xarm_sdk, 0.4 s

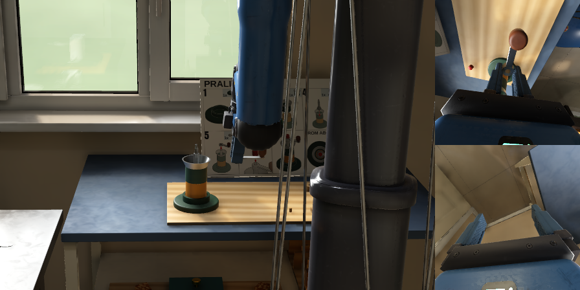R 578 -343 970, 0 0 -100, 0 100 0, 94. L 429 332 912, 7 12 -99, -95 -29 -10, 23. Base. Camera -1301 -18 1513, 93 21 -31, 23 -97 2
right.set_servo_cartesian([578.3, -342.9, 969.8, 180.0, 0.0, 180.0])
right.set_gripper_position(850)
left.set_servo_cartesian([428.6, 331.6, 911.8, -174.2, 5.6, -72.4])
left.set_gripper_position(209)
base.move(0.0, 0.0, 0.0)

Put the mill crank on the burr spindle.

right.set_servo_cartesian([578.3, -342.8, 969.8, 180.0, 0.0, 180.0])
left.set_servo_cartesian([422.0, 416.3, 962.8, -178.1, 6.4, -72.8])
left.set_gripper_position(0)
base.move(0.1, 0.0, 0.0)
